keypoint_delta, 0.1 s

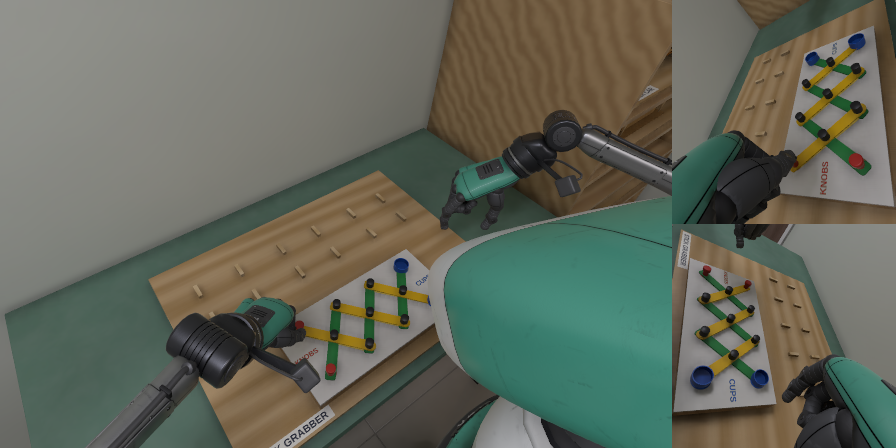R 250 552 523, 0 100 0, -100 0 -1, 39, tips 15 9 124, 15 84 126, 7 43 74, -10 40 66, -21 39 60. L -76 594 290, 0 100 0, -33 0 -94, 0, tips 39 -80 106, 21 -43 66, 5 -40 65, -10 -37 62, -22 -37 58. Base. Camera 1502, 1 73 68, 100 -2 0

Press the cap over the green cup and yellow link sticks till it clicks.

R500500500505500500496500500t500500500i500500500m500500500r500500500l500500499 L507500503500501499500501499t497515496i499499499m500500499r500499497l500499497 B500500500
